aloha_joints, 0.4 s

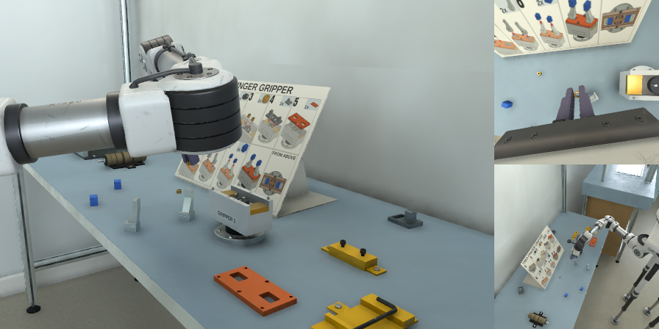R joints 21 95 -79 111 81 -86 66, 680 309 923, 29 21 -93, 43 -90 -7, 10. Torso joints 555. Base. Camera 433 -623 1141, 36 90 -24, 93 -37 0
[0.360, 1.658, -1.379, 1.931, 1.422, -1.508, 1.144, 0.09, 0.555, 0.000, 0.000, 0.000]

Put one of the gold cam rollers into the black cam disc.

[0.586, 1.668, -1.364, 2.005, 1.427, -1.536, 1.121, 0.00, 0.553, 0.000, 0.000, 0.000]
